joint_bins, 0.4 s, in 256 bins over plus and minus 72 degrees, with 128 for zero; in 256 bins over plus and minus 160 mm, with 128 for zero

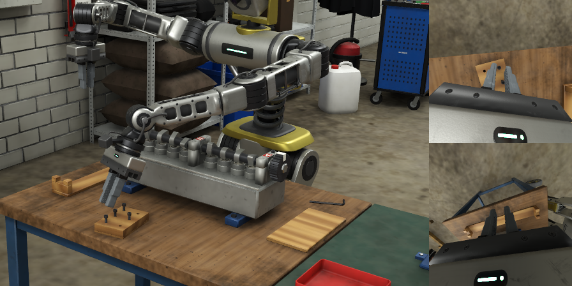R joints 126 72 -115 109 -77 95 -55, 390 -350 227, 0 0 -100, -100 -1 0, 18. L joints 83 7 -94 34 81 -57 21, 695 104 78, 43 -8 -90, -18 -98 0, 18. Torso joints 395. Base. Camera 1694 1295 738, -72 -62 -31, -66 75 4

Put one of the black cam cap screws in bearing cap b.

128 128 128 128 128 128 128 41 127 128 128 127 128 128 128 42 128 128 128 128
